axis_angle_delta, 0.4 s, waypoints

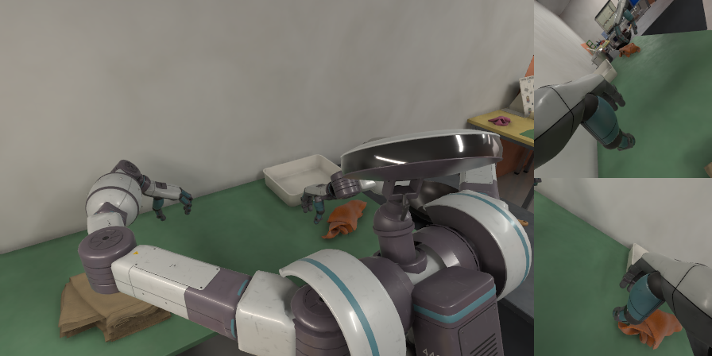R 620 -219 150, 9 -1 -100, 99 -11 9, 48, tips 21 24 153, 30 92 155, 6 92 154. L 883 234 147, 14 -17 -98, 17 98 -14, 70, tips 21 -13 153, 30 -103 155, 5 -103 154. Base. Camera -187 492 962, 72 -45 -53, -52 -86 3

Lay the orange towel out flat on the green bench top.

right position: -1.5 -6.4 -3.3; rotation: 0.10 0.53 0.84 1.8; gripper: 4.4; thumb: 0.0 0.2 0.0; index: 0.0 -0.1 0.0; middle: 0.0 -0.1 0.0
left position: 0.0 0.0 0.0; gripper: 7.0; thumb: 0.0 0.0 0.0; index: 0.0 0.0 0.0; middle: 0.0 0.0 0.0
base: 0.0 0.0 0.0
